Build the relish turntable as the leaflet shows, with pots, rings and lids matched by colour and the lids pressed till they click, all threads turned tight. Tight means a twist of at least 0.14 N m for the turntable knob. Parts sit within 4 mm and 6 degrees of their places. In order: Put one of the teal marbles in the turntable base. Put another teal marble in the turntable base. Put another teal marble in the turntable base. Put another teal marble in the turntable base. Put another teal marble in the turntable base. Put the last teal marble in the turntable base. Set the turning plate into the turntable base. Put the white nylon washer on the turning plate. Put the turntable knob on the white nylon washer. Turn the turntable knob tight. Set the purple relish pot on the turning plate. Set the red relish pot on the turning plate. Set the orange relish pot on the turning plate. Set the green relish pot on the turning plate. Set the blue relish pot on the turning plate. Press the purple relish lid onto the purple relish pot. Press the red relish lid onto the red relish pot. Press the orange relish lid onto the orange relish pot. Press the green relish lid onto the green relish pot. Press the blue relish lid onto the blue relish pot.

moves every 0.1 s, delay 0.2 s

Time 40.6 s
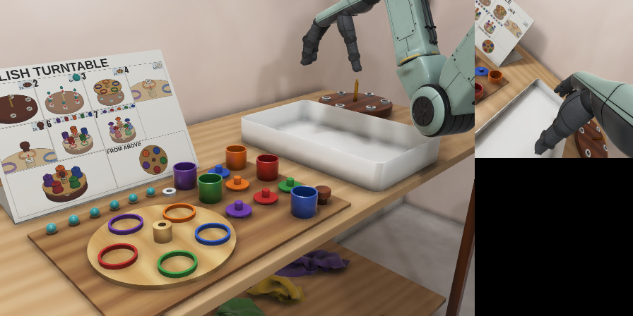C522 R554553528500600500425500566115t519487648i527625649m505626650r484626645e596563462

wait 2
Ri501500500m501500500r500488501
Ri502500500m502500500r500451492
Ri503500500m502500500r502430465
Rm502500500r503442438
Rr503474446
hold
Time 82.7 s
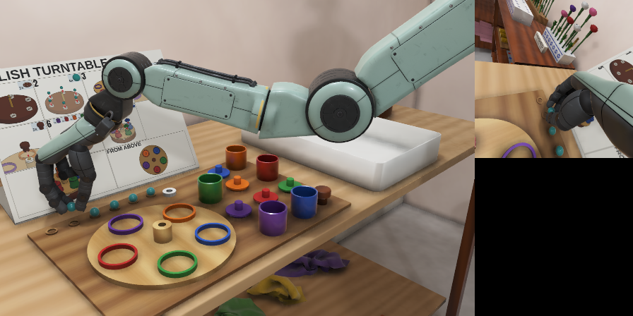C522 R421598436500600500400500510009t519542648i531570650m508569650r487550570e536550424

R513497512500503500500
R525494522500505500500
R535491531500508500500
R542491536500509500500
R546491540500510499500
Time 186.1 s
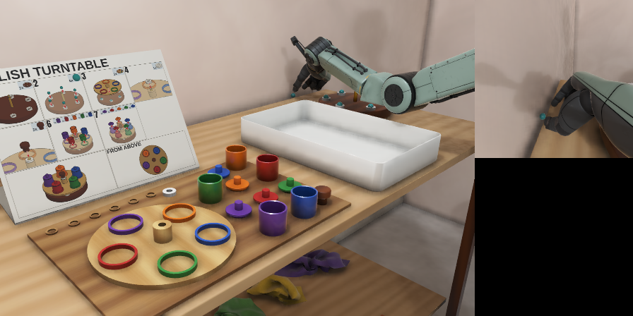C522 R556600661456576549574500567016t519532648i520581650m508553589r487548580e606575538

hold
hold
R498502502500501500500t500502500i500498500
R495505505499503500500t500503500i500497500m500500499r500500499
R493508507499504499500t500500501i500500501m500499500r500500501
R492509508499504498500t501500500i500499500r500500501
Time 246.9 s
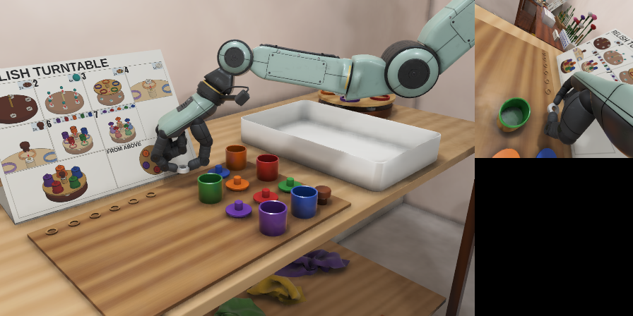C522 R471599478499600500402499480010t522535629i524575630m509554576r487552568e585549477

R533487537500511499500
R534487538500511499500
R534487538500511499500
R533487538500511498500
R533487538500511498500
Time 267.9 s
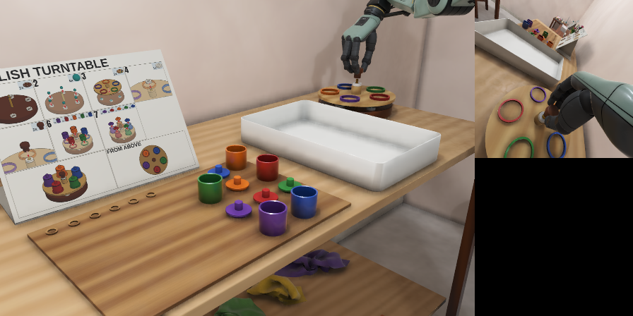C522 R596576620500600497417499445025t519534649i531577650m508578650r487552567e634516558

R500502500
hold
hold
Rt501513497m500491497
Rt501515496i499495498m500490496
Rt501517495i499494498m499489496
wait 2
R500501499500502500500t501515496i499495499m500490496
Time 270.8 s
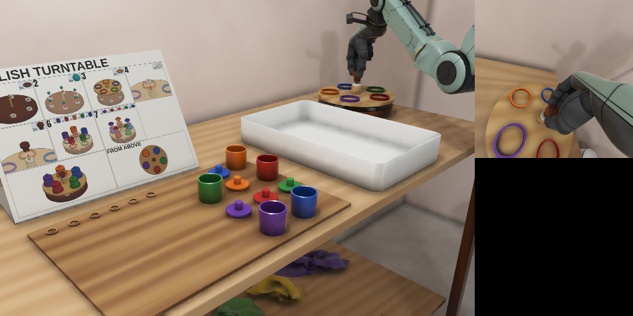C522 R595578620500600498507502600024t520534648i530576649m508578650r487552567e628557520

R501502501500539499500
R501502501500540498500
R501502501499541498500t500512497i500497499
R501501501499536498500
R501501500500529498500
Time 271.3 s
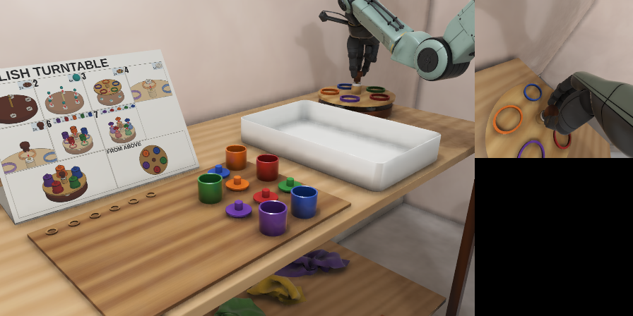C522 R595578621500600498573502568024t520533648i530576649m508578650r487552567e616547527

R501501500500520499500t500506499i500499500m500497499
R501501500499511499500t501500500i499500500m499500500
Rt500499500i500501500m500501500
R500501500500501500500
R500501500t500500499i500501500m500501500
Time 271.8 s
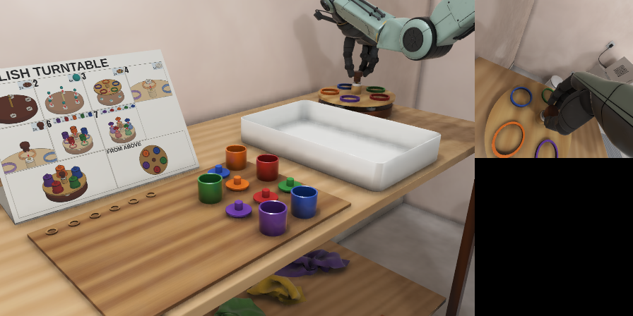C522 R595578621501600497591501541027t520531649i531577649m508578650r487552567e611539533

Rt500499500i500502500m500502500
Rt500497500i500504500m500504500
Rt500497500
R500500500500498500500r500500501
R500500500500495500500t501500500i500502500m500501500r500498505
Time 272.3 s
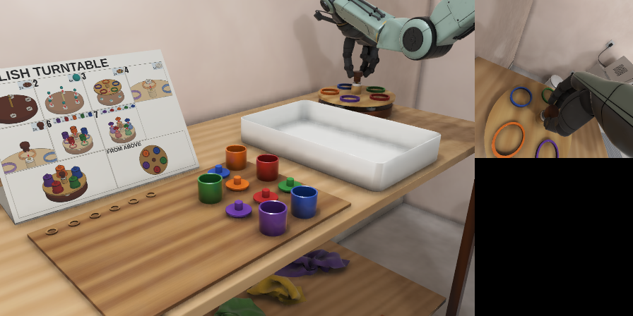C522 R595578621500600498591501541034t519528648i531581649m508582650r487552567e612540533

R500499500500488500500t500501500m500501500r500498506
R499499500500480501500r500499506
R500501499500470501500i500501501r500499507
R500501499500462501500r500499506
R500500499500460501500r500499504
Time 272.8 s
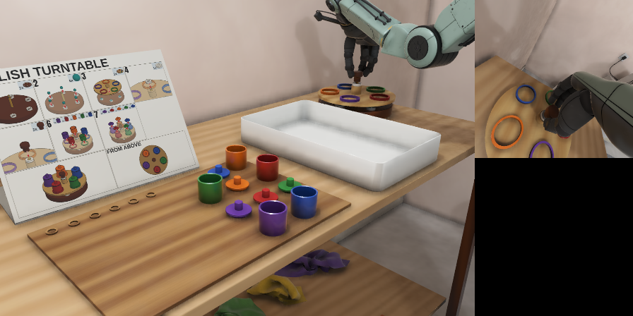C522 R595578621500600497574502567036t519529648i531583650m508584650r487550575e616547527

R500499499500460501500
R500500500500461502500
R500500500500462502500
R501500499500462502500
R501500499500462502500
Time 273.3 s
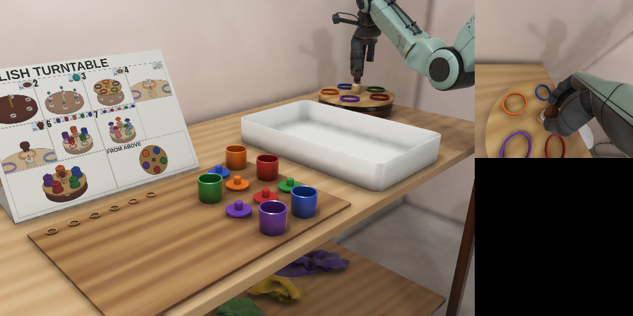C522 R595578620501600497507503600036t519529648i531583650m508584650r487549579e628556520

R500500500500462502500
R500500500500462502500
R500500500500463502500
R500500500499463502500
R501500500499462502500
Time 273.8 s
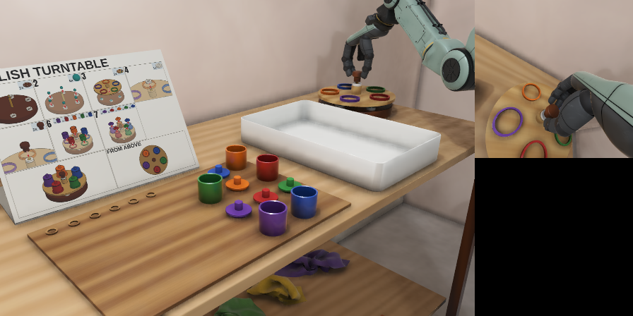C522 R595578620502600498445502583036t519529648i531583650m508584650r487549579e635556522

R501499500499461502500
R501499500499461502500
R501499500499461502500
R501500500499462501500
R500499500499467501500
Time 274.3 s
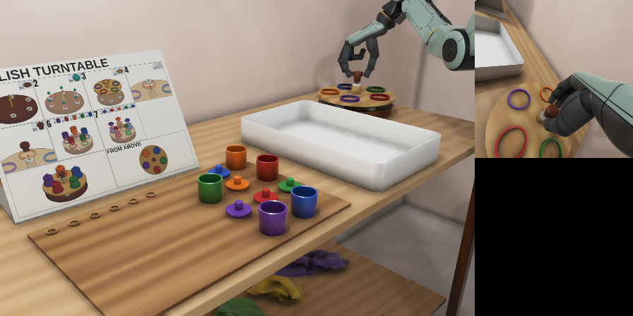C522 R596578620501600499401501516036t519529648i531583650m508584650r487549579e639544539

R500499500499471501500
R500499500499473501500
R501499500499475500500t500502500i500496500m500497500
R501499500500478500500t500504500i500494500m500495500
R500499500500481500500t500504500i500494500m500495500
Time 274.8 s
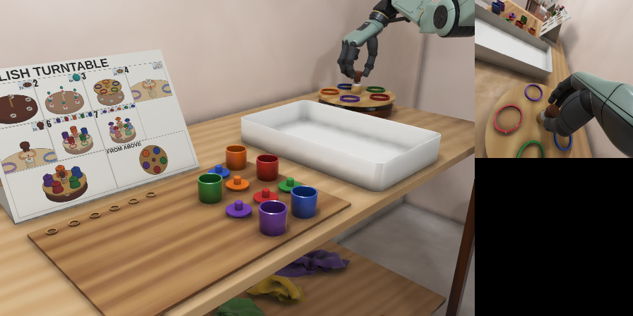C522 R596578620500600498408499460035t519529648i531582650m508583650r487549579e636525554

R500499500500488500500t500504500i500495500m500495500
R500499500500494500500t500499500i500498499m500499499
R500499500500500500500t500504499i499497499m500498499
R500500500500505500500t500509498i499495498m500496498r500500497
R501500500500512499500t501511498
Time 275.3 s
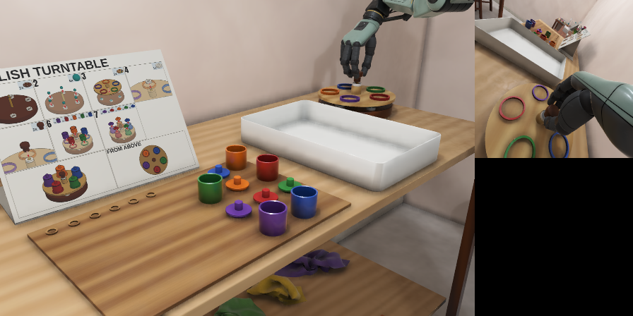C522 R596578620500600498418499443028t520531649i531577650m508579650r487549579e634515559

R500500500500518499500t501508498r500500496
R500500500500523500500t501508498m500495498r500500497
R500500500500527500500t501509498i499495499r500500497
R500500500500528500500t501510498i499494499m500494498r500500497
R500500500500530499500t502511497r500501497
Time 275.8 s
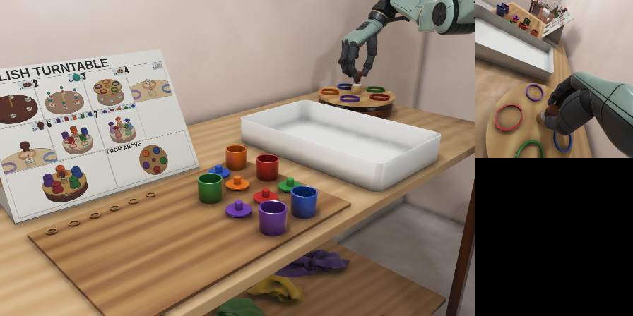C522 R596578620501600497403500477026t519533648i531577650m508579649r487549574e637532549

R499500500500533499500r500501497
R499500500501536499500r500501497
R500500500501538499500m499494498r500501497
R500500500500539499500
R499500500500539499500i499494498r499501498
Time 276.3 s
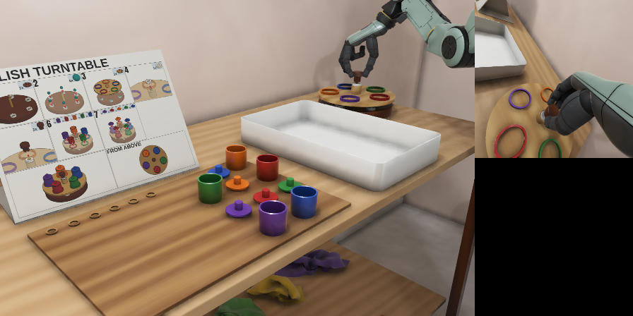C522 R595578620500600498406501534025t520533648i531576650m509579649r487550569e639546537

R500500500500538499500
R500500500500537498500
R500500500500537498500
R500500500501538498500
R500500501501538498500
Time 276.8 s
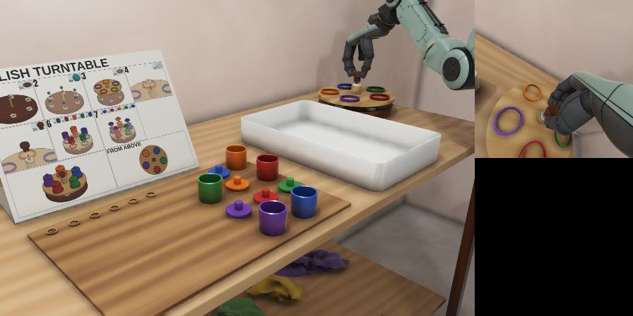C522 R595578620500600497460503592025t520533648i531576650m508578649r486551567e634557521

R500500501500537498500
R500500501500538498500
R500500501500538498500
R501500500500539499500
R501500500500540499500
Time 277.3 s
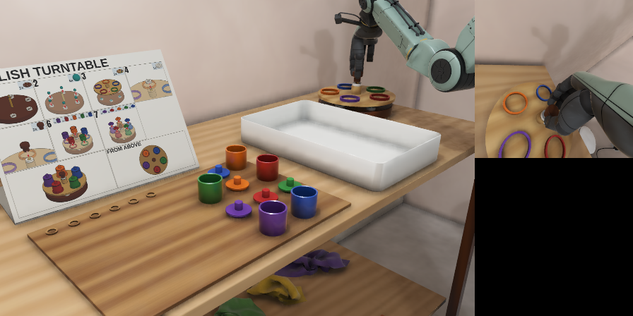C522 R595578620500600498532502595025t520533648i531576650m508578649r486551567e624555521

R501500501499540498500
R501500501499537498500
R500500500500530498500
R501500500500521499500t500507499i499497500m500498500
R501500500500512500500t500501500i500499500m500499500
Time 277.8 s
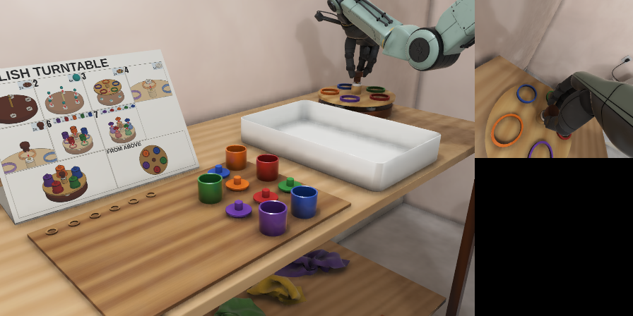C522 R595578621500600498586501551025t520533648i531576650m508578649r486551567e613543531

R501500500500505500500t501500500i500501500m500501500
Rt501500500
Rt501500500i500502500m500501500
Rt500499500m500502500
Rt500497500i500503500m500503500
hold
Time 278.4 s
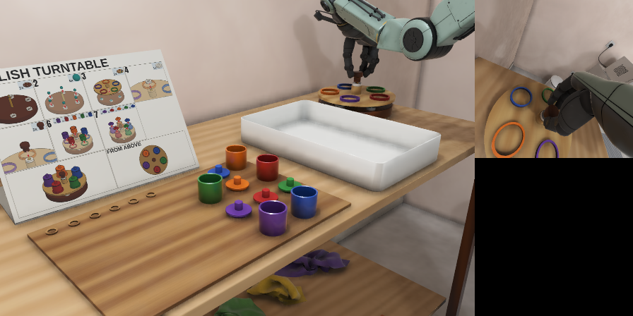C522 R595578621500600498591501541029t520530649i531578650m508579650r486551567e612540533

hold
R499500500500498500500t500500499i500503500m500502500r500498505
R499500500500495500500t500501500i500503500r501499506
R500500499500488500500r500500508
R500500499499479500500r500499507
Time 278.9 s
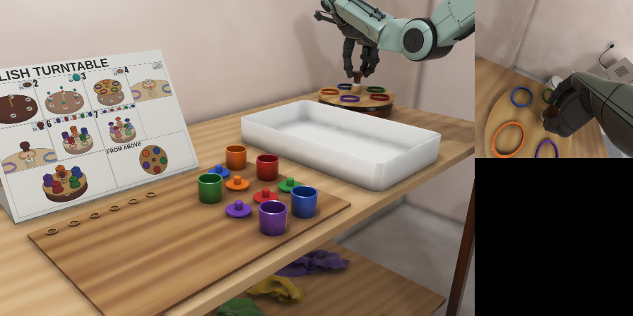C522 R595578621500600498590501545035t520528648i531582650m508583649r486550571e612541532

R500500499499470501500r500499506
R500500500500463502500t499500500
R501500499501460501500
R500500499501460501500
R500500499500461502500
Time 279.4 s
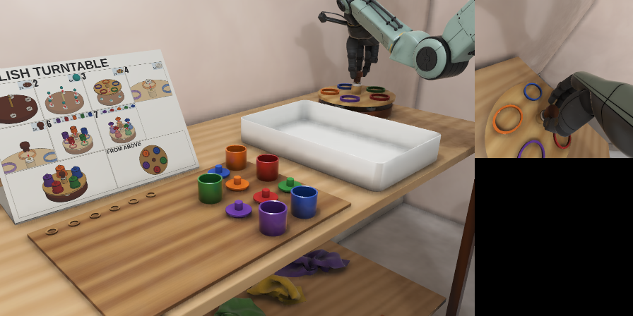C522 R595578621501600497549502587035t519529648i531583650m508583650r486549579e621552523

R500500499500462502500
R500500500500462502500
R500501500500462502500
R500500500500463502500
R501500499499463502500
